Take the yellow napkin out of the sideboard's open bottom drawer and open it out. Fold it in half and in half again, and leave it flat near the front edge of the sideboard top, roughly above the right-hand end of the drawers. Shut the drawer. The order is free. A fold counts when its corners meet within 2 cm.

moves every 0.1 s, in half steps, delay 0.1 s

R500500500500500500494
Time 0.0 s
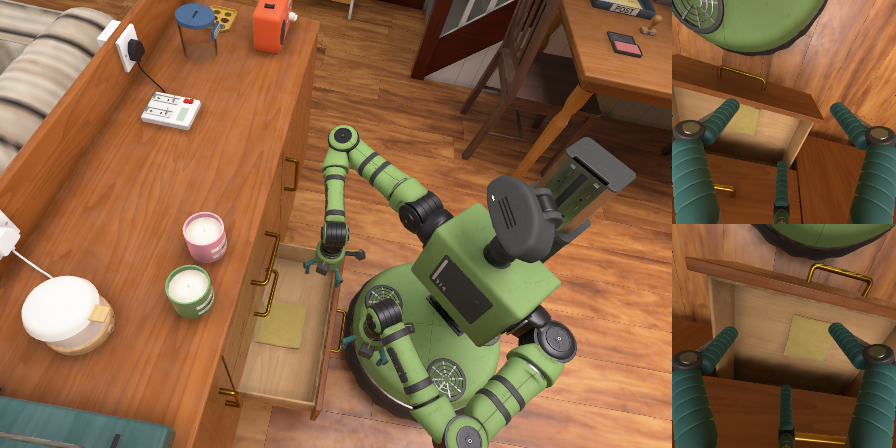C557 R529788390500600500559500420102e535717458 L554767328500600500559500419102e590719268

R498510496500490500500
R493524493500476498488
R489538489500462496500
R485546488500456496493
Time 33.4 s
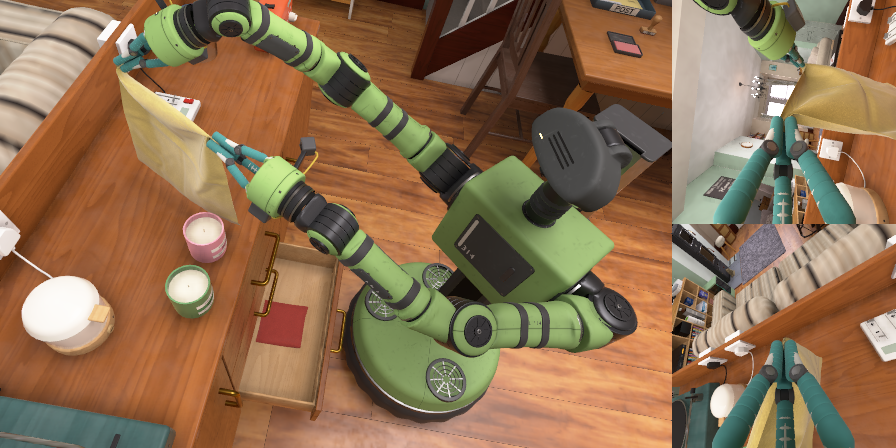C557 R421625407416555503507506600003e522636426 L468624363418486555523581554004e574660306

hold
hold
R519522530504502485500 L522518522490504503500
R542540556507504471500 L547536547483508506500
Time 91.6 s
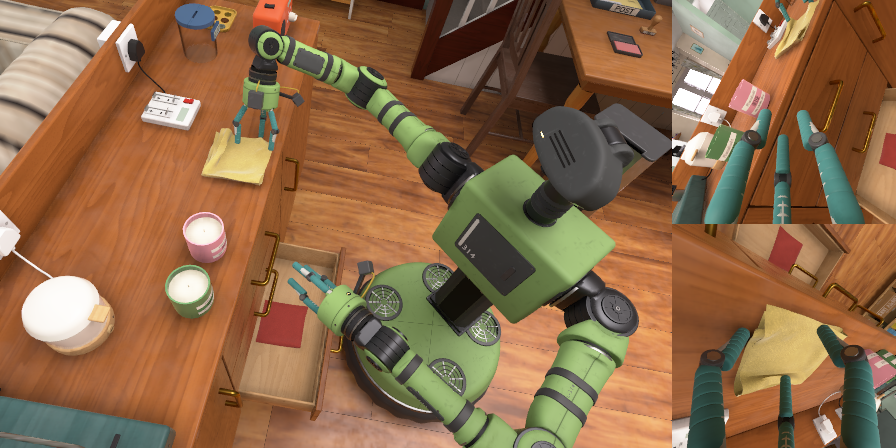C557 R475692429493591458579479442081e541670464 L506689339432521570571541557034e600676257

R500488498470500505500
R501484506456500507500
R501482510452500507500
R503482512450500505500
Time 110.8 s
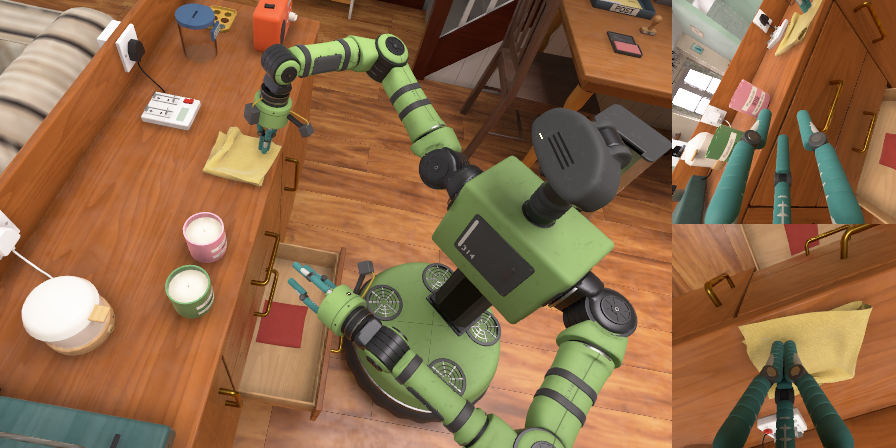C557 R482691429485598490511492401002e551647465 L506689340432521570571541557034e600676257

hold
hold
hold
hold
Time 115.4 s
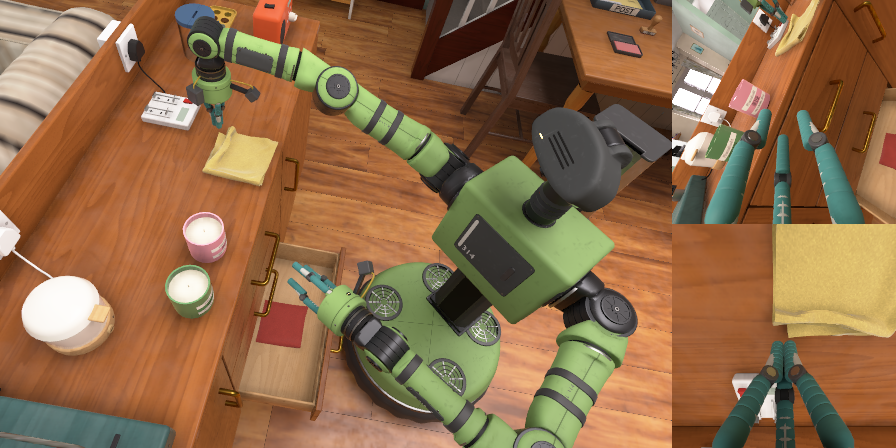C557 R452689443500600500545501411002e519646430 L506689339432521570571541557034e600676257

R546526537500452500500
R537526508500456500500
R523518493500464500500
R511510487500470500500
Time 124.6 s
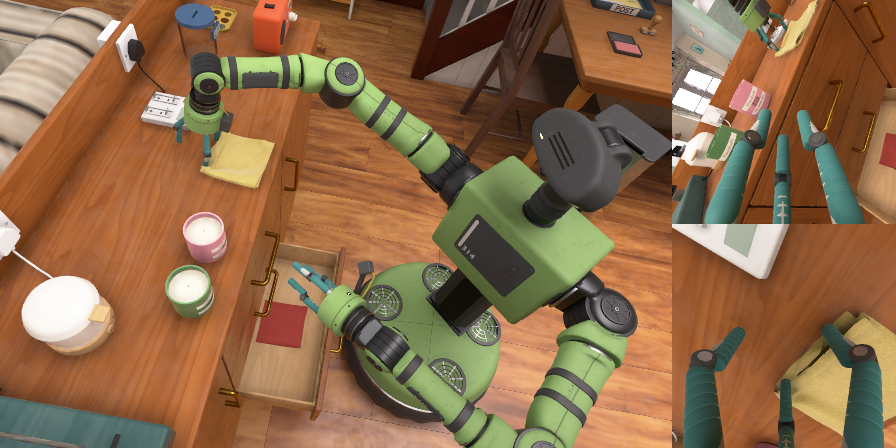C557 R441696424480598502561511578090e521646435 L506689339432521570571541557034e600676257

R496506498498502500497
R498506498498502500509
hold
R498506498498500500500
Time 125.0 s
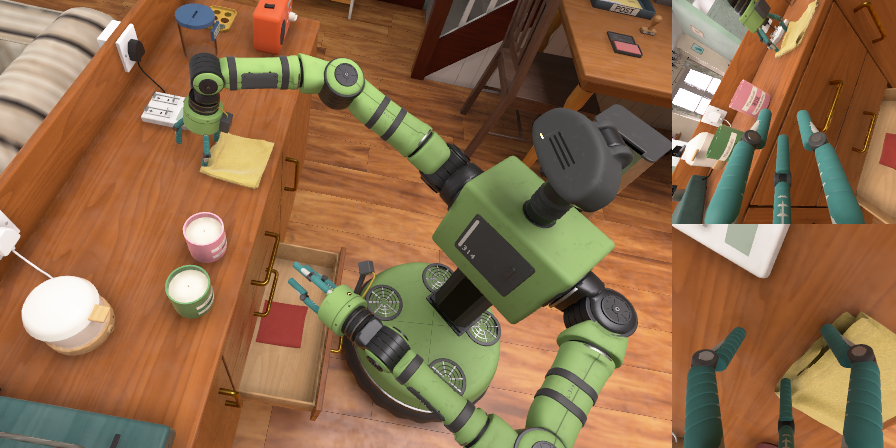C557 R441696424481598502562510578089e521646434 L506689339432521570571541557034e600676257

hold
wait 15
R498504500
R498494500
R498480500
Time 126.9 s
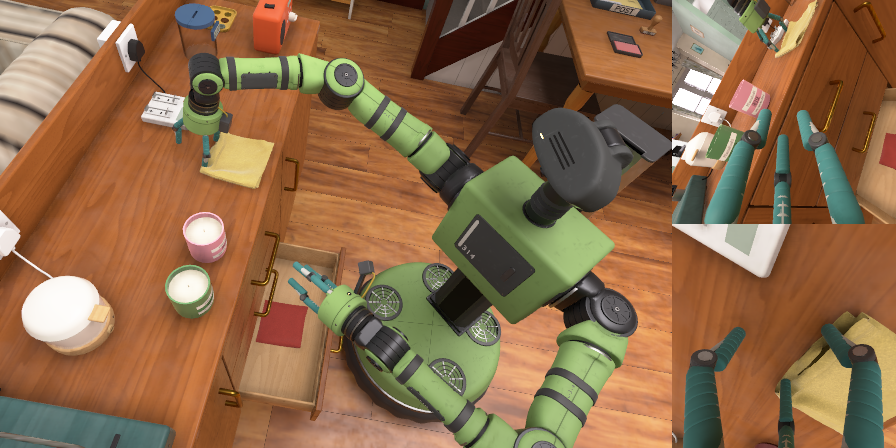C557 R441696424481598502562510578089e521646434 L506689339432521570571541557034e600676257

R500466500
R504456502
R517464510
R530482521
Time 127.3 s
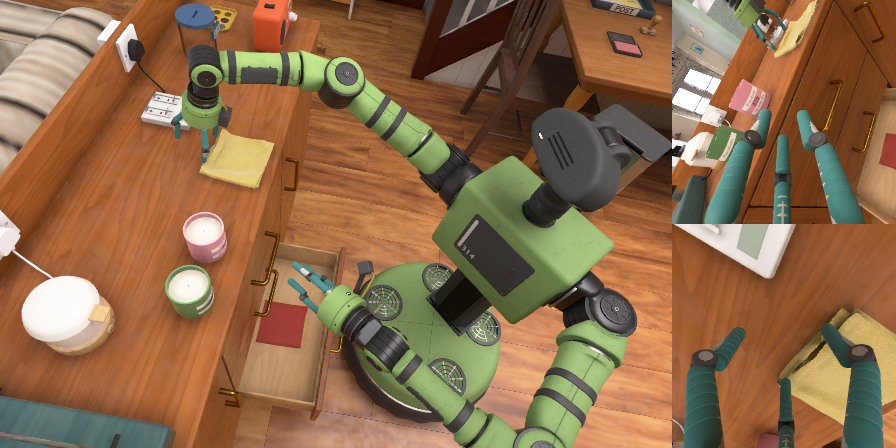C557 R442690424481598501562511578089e521644434 L506689339432521570571541557034e600676257

R529508523
R518524518
R503532510
R494532503
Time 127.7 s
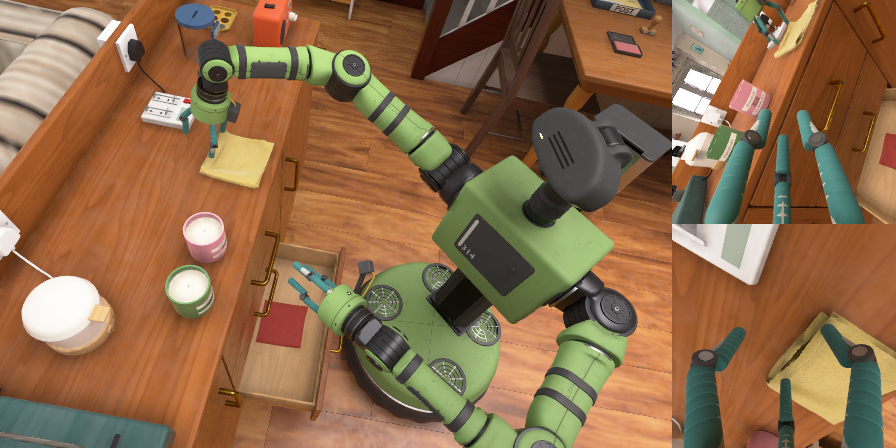C557 R445692428480598501561511578089e525645440 L506689340432521570571541557034e600676257

R492526503
R494520501
hold
R498504500
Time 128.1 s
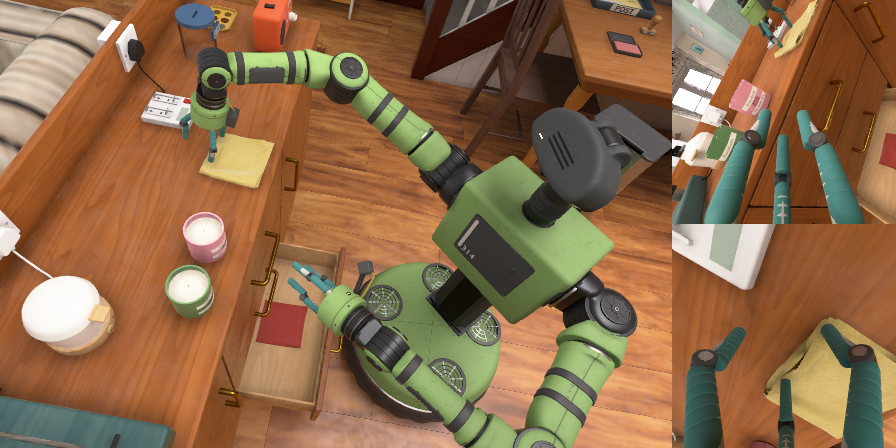C557 R445695428481598501562511578089e524646440 L506689339432521570571541557034e600676257

R498496500
R498482500
R502454496
R503430494
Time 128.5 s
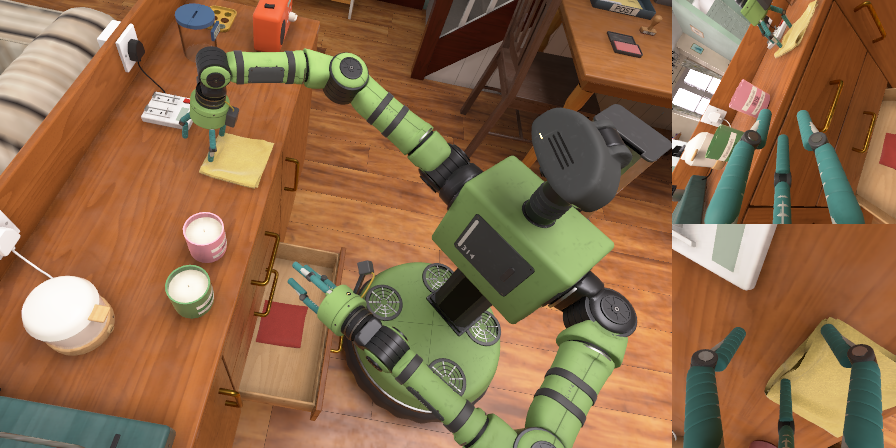C557 R444692428481598501562511578089e524645439 L506689340432521570571541557034e600676257

R505438493
R504464496
hold
hold
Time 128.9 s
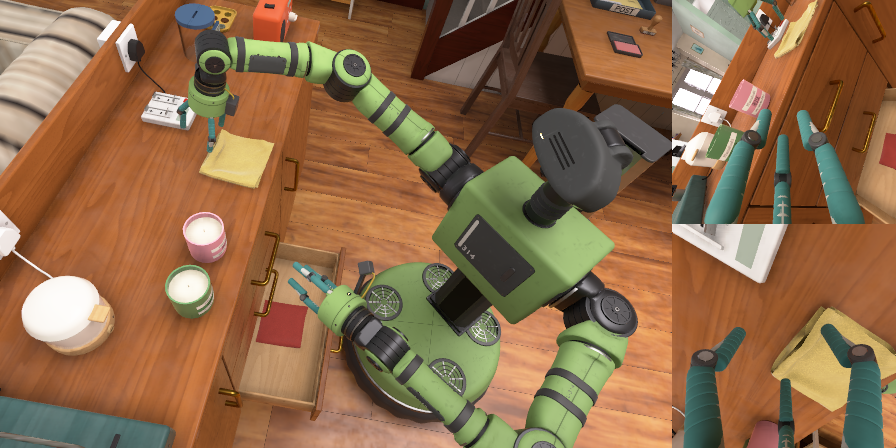C557 R445685427481598501562511578089e524642437 L506689339432521570571541557034e600676257

hold
hold
R535500488500502500490
R568502477500502502480
R603504463500504502500e559524596
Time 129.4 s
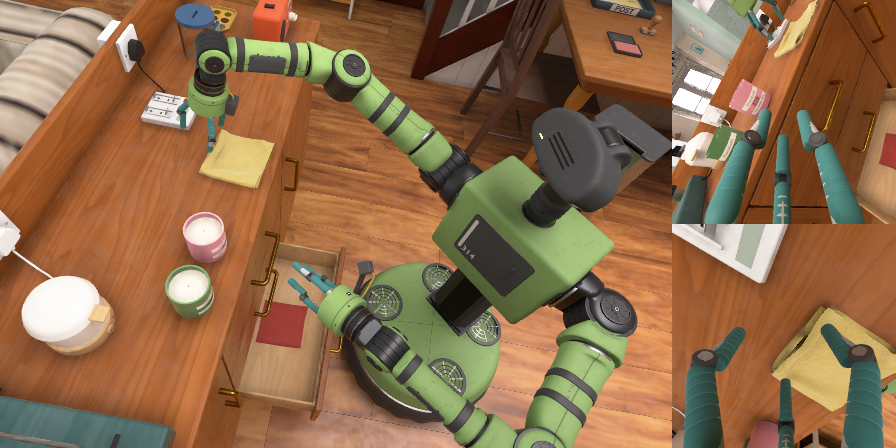C557 R447685426481598502562511578086e527643442 L506689339432521570571541557034e600676257

R618504455500504504480
R626506452500504502500
R629508450500504502489
R630508452498506502500
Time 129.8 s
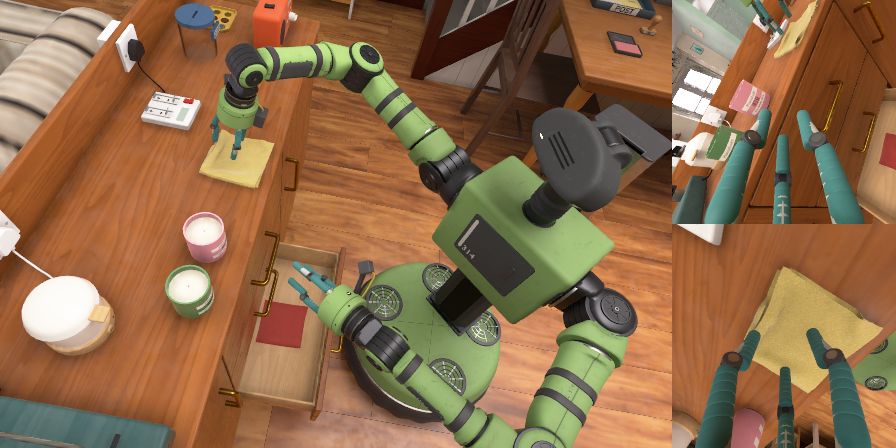C557 R469686418478598502564513576050e535652456 L506689339432521570571541557034e600676257

R630506452500506502487
R610506460
R581506471
R552508482500502498500
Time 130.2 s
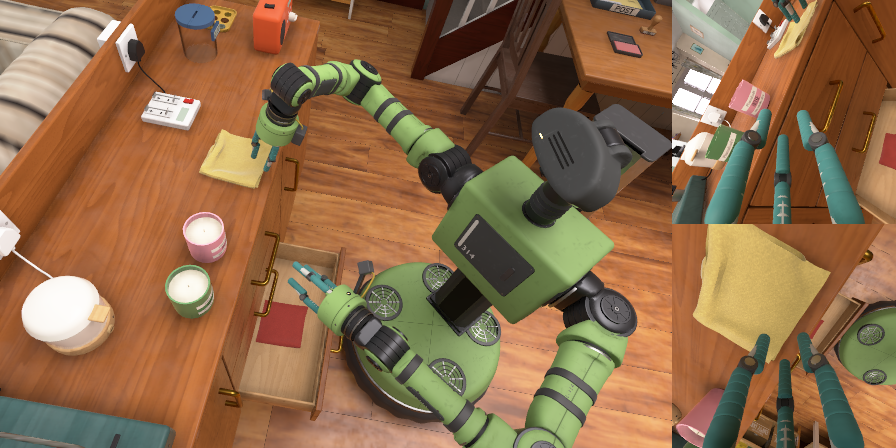C557 R487687410476597503565514575037e535666459 L506689339432521570571541557034e600676257

R539508488
R533508488
R533506488500502498500
R533508488
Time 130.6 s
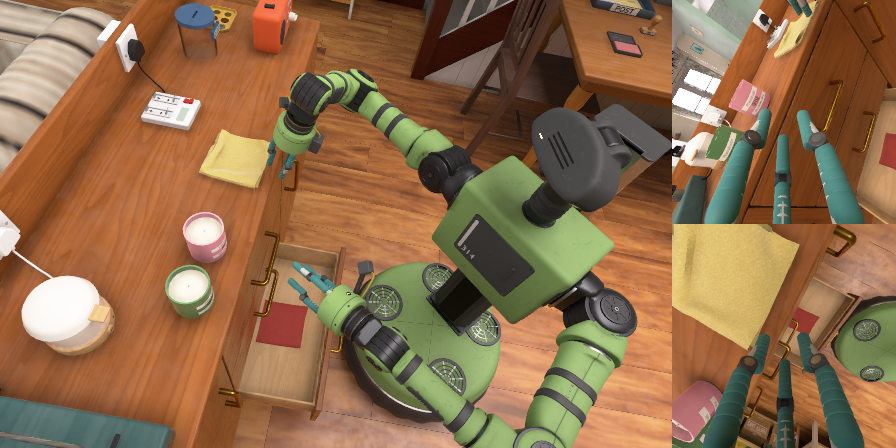C557 R492688409476597503566514574037e535670459 L506689339432521570571541557034e600676257

R533508488500502498489e511492509 Le500500498
R550522483500502498500e513500511 Le500500498
R576544474500502496481e513512513
R591578468499502490500e518530516
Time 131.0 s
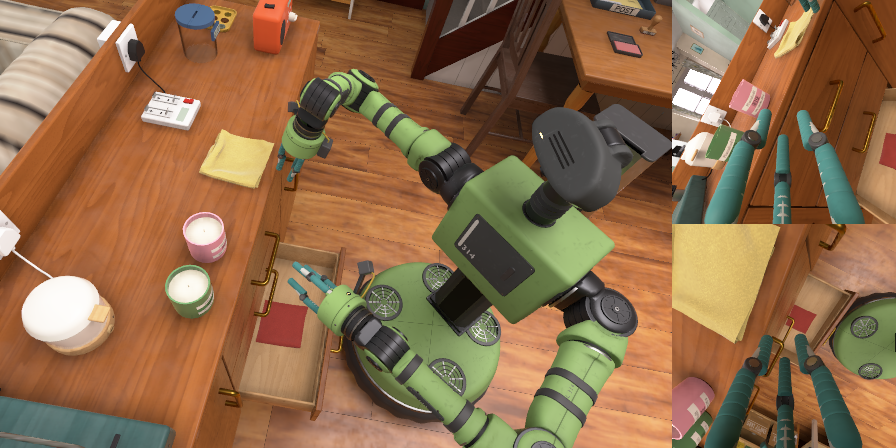C557 R500691406477597503567513573017e536670460 L506689339432521570571541557034e600676257

R585604471499502486500e522538518
R552590482e517536510
R527558489e511526509
R510522495498500496500e502516498
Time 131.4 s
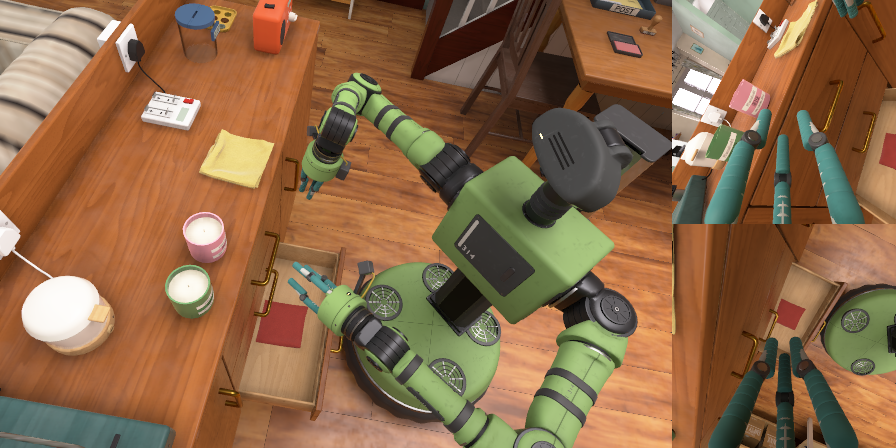C557 R511705402483599503568510572017e539676462 L506689340432521570571541557034e600676257

Re498516496
R500500500
R502512500500500498483
R512552497499500492500e508532501
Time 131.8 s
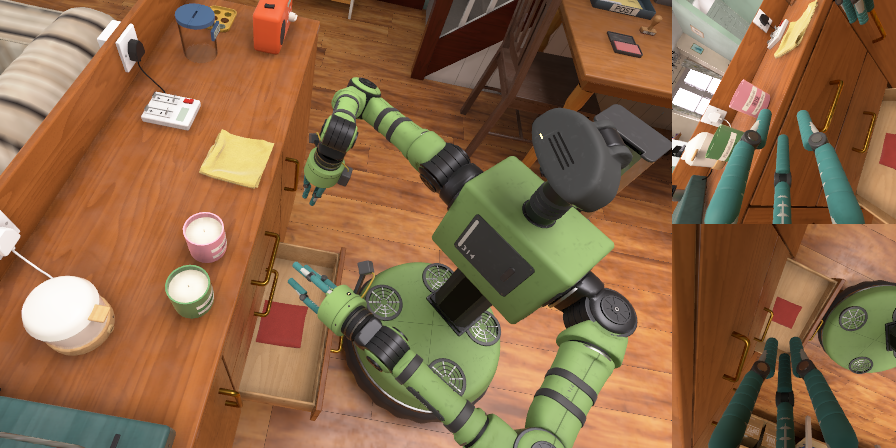C557 R511706401484599502568510572017e539678462 L506689339432521570571541557034e600676257

R521594492499500488500
R529626489499500486500
R533636488499500486500
R535636490499500490500
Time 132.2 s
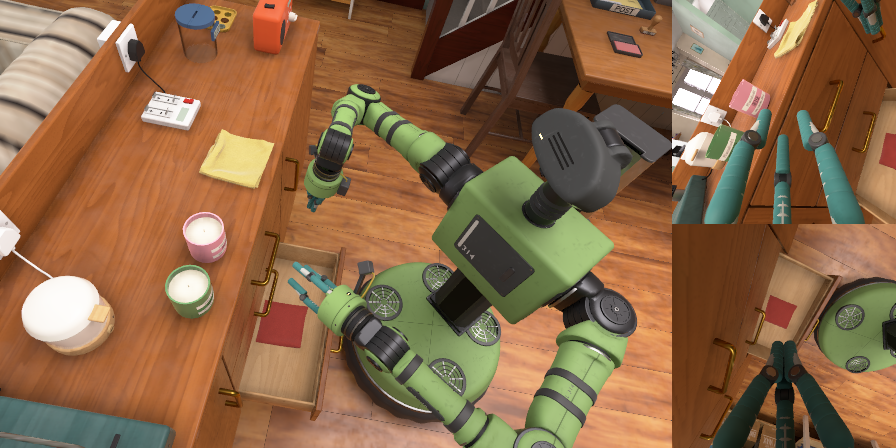C557 R514721400490599501569506572002e542685463 L506689339432521570571541557034e600676257

R535636492499500492500
R536634494
R536634494
R538634496
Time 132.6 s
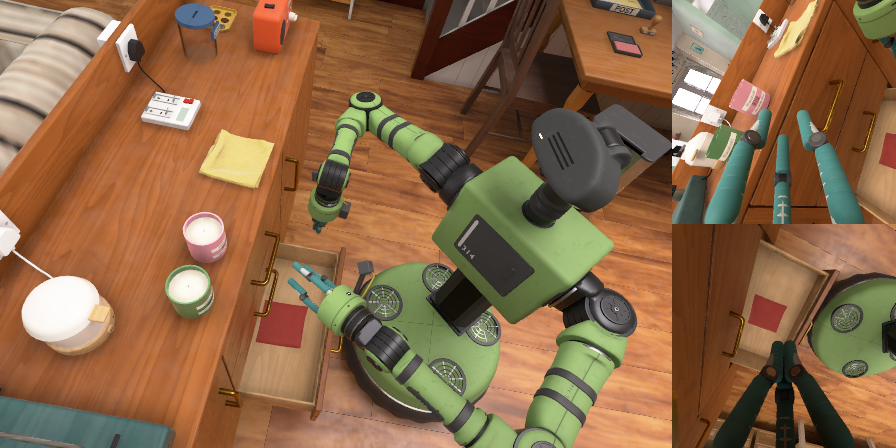C557 R520743399495600501569503572002e546690464 L506689339432521570571541557034e600676257

R542632496498500502500
R548630499498500504500
R556626500499500506500e536560496
R567620503501500508500e554576498
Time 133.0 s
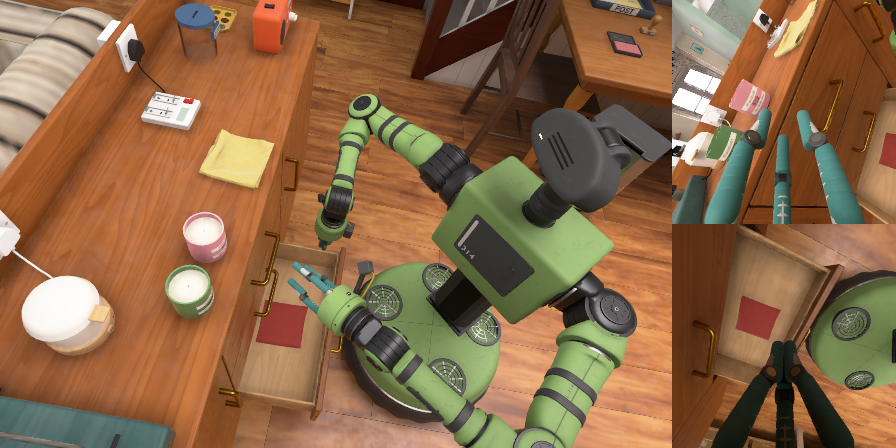C557 R528768398493600501569504572002e549695464 L506689339432521570571541557034e600676257

R577616506501500508500e572582498
R585610507501500512500
R590608511501500512500
R589606509501500514500
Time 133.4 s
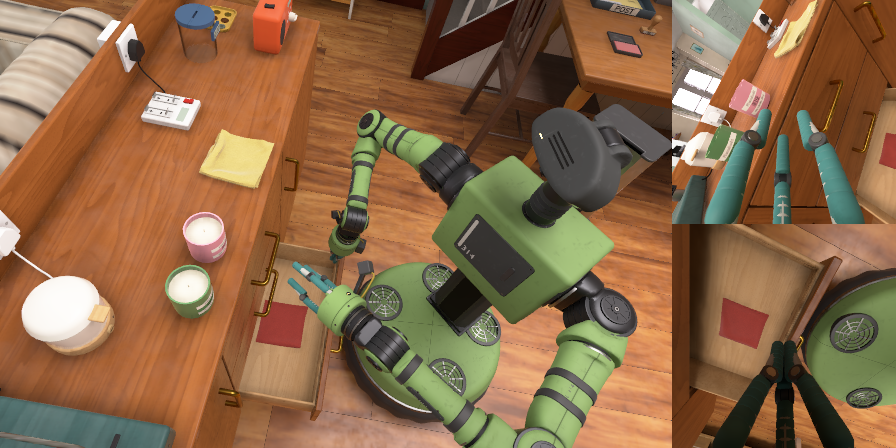C557 R539785399488599502569507572002e561708463 L506689339432521570571541557034e600676257

R584606511501500514500
R573608508501498514500
R559608508501498514500
R533610507501498512500
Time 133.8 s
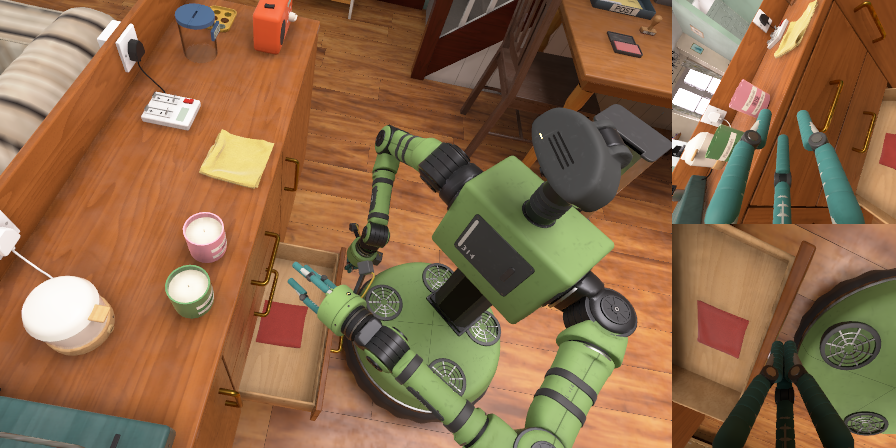C557 R553803400481598503568511572002e576718460 L506689339432521570571541557034e600676257

R511604505501500510500
R496590502501500508500
R494568501501500506500
R496538500
